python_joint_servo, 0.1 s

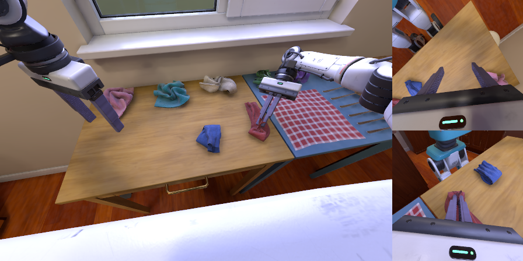R joints 84 40 -108 43 -43 112 -124, 428 -305 860, -61 50 -62, 73 66 -19, 7. L joints 94 49 -77 112 99 -104 35, 413 212 978, 0 0 -100, 47 88 0, 88. Torso joints 317. Base. Head -8 55. Camera 141 -10 1275, 57 -8 -82, -14 -99 0
right.servo_j([1.468, 0.691, -1.888, 0.752, -0.747, 1.951, -2.165])
right.gripper.move(0.007)
left.servo_j([1.642, 0.863, -1.343, 1.948, 1.720, -1.813, 0.619])
left.gripper.move(0.088)
torso.move(0.317)
base.move(0.000, 0.000, 0.000)
head.move(-0.140, 0.961)

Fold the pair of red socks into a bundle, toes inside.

right.servo_j([1.432, 0.644, -1.888, 0.650, -0.749, 1.982, -2.213])
right.gripper.move(0.004)
left.servo_j([1.642, 0.863, -1.343, 1.947, 1.720, -1.813, 0.618])
